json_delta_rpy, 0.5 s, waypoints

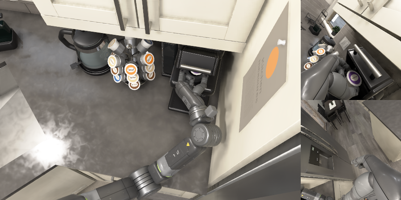R 288 -83 573, 10 83 -54, 81 -39 -44, 96, tips 15 -12 123, 21 106 124, 4 106 125, -13 107 122, -28 104 102. L 340 755 310, 21 97 -12, 97 -22 -5, 24, tips 15 -20 124, 15 -72 126, 6 -45 66, -10 -42 59, -22 -41 53. Camera 318 301 1161, -11 35 -93, 98 19 -5

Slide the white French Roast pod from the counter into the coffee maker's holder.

{"right": {"position": {"x": 0.1, "y": -0.2, "z": -0.1}, "rotation": {"roll": 0.1, "pitch": 0.0, "yaw": 0.0}}, "left": {"position": {"x": -0.7, "y": 11.4, "z": -23.9}, "rotation": {"roll": -15.9, "pitch": 1.4, "yaw": -0.5}, "grip": 0.09, "thumb": {"thumb_x": 0.0, "thumb_y": -4.0, "thumb_z": -1.0}, "index": {"index_x": 0.1, "index_y": 4.8, "index_z": -1.0}, "middle": {"middle_x": 0.0, "middle_y": 1.0, "middle_z": 1.0}, "ring": {"ring_x": 0.0, "ring_y": 1.0, "ring_z": 1.0}, "little": {"little_x": 0.6, "little_y": 0.3, "little_z": 0.4}}}
